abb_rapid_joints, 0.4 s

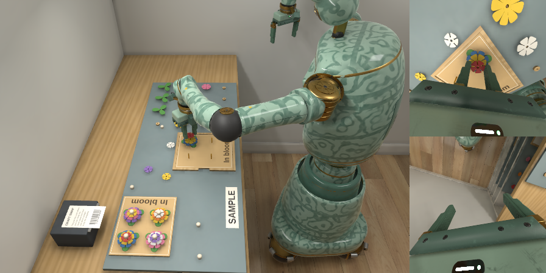R joints 138 72 -102 132 -111 122 -127, 378 -299 214, 0 -1 -100, 57 82 -1, 110. L joints 113 57 -108 100 122 -95 42, 530 319 65, -1 0 -100, -48 -88 0, 31. Torso joints 211. Base. Camera 30 1109 924, 35 -64 -68, -89 -46 -2
T_ROB_R: MoveAbsJ [137.8,72.1,-102.0,131.8,-111.2,122.1,-127.2], vmax, fine, tool0;
T_ROB_R: g_MoveTo 110.0;
T_ROB_L: MoveAbsJ [112.6,56.5,-107.6,99.7,121.6,-94.9,41.9], vmax, fine, tool0;
T_ROB_L: g_MoveTo 30.6;
Set_torso [211.1];
Set_base [0.0,0.0,0.0];

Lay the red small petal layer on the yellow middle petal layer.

T_ROB_L: MoveAbsJ [111.1,55.9,-107.4,97.5,122.6,-94.3,39.8], vmax, fine, tool0;
T_ROB_L: g_MoveTo 27.1;
